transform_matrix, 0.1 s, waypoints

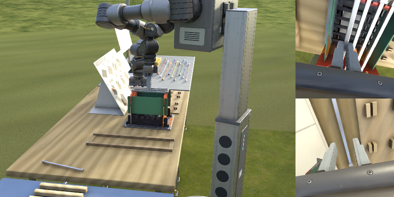R 525 -174 52, 0 0 -100, -93 -36 0, 34. L 323 57 201, 0 0 -100, 36 -93 0, 7. Base. Camera -553 1608 708, 47 -83 -31, -87 -50 1
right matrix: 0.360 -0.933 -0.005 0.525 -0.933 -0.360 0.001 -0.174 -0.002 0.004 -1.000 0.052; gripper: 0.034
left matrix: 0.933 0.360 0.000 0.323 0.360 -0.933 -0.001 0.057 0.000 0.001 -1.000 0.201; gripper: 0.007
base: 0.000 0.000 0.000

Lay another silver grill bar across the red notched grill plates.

right matrix: 0.349 -0.937 -0.005 0.525 -0.937 -0.349 -0.002 -0.175 0.000 0.005 -1.000 0.053
left matrix: 0.932 0.361 0.000 0.322 0.361 -0.932 -0.001 0.057 0.000 0.001 -1.000 0.181; gripper: 0.000
